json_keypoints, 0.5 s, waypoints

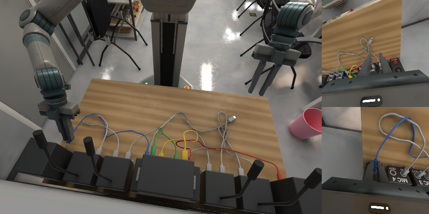R 744 -333 55, 45 0 -89, 1 100 0, 14. L 504 401 189, 45 -8 -89, 18 98 1, 30. Base. Camera 933 81 693, -52 -7 -85, -13 99 0
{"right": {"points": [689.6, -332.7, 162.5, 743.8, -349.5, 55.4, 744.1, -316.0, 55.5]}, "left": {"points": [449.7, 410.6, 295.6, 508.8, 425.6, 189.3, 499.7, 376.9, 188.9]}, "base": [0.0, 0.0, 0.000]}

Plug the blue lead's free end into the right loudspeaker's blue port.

{"right": {"points": [699.2, -332.0, 163.6, 752.6, -342.7, 56.2, 752.7, -322.7, 56.2]}}
